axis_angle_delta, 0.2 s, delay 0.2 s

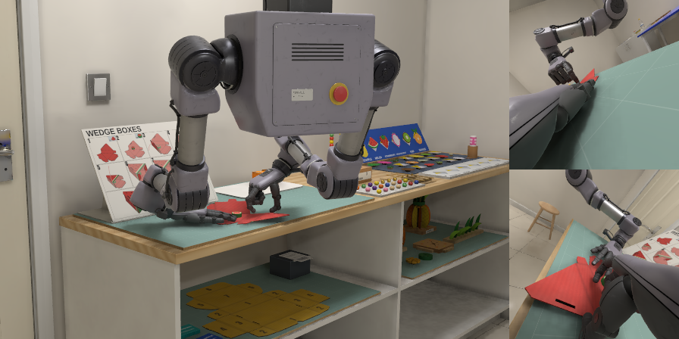R 486 -137 824, -1 13 -99, -5 99 13, 35, tips 15 12 112, 24 79 112, 5 43 74, -11 40 66, -27 38 59. L 479 43 759, -5 -39 -92, 5 92 -39, 30, tips 56 -104 74, 30 -143 97, 5 -153 102, -20 -145 98, -44 -122 85. Base. Camera -1339 707 1297, 90 -40 -17, -41 -91 0

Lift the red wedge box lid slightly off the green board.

right position: 0.1 0.4 1.1; rotation: 0.99 0.07 -0.11 0.3; gripper: 3.0; thumb: 0.1 0.4 -0.2; index: 0.0 0.0 0.0; middle: 0.0 0.0 0.0; ring: 0.0 0.0 0.0; little: 0.0 0.0 0.0
left position: -0.2 0.4 -0.8; rotation: 0.92 0.34 0.20 2.8; gripper: 1.5; index: 0.0 0.1 0.1; middle: 0.0 1.1 1.1; ring: 0.1 0.6 0.6; little: 0.0 0.0 0.0
base: 0.0 0.0 0.0
